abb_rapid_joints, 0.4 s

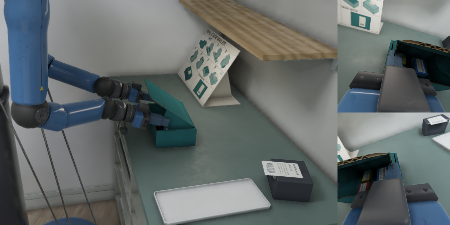R joints -44 -15 91 -80 -47 98, 469 -69 103, 96 -9 -28, -12 -99 -7, 2. L joints -23 -21 96 -84 -20 94, 482 132 104, 96 -3 -28, -1 -100 7, 2. Torso joints 832. Base. Camera 159 -1195 735, 24 86 -45, 97 -25 5
T_ROB_R: MoveAbsJ [-43.5,-14.9,91.4,-80.5,-47.3,98.1], vmax, fine, tool0;
T_ROB_R: g_MoveTo 1.7;
T_ROB_L: MoveAbsJ [-22.5,-20.9,95.8,-84.4,-20.3,94.4], vmax, fine, tool0;
T_ROB_L: g_MoveTo 1.8;
Set_torso [831.7];
Set_base [0.0,0.0,0.0];

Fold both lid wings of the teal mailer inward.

T_ROB_R: MoveAbsJ [-42.4,-15.3,92.9,-77.9,-45.8,94.3], vmax, fine, tool0;
T_ROB_R: g_MoveTo 0.1;
T_ROB_L: MoveAbsJ [-21.6,-20.9,97.1,-76.7,-19.0,85.3], vmax, fine, tool0;
T_ROB_L: g_MoveTo 0.0;
Set_base [-0.1,-0.1,0.0];
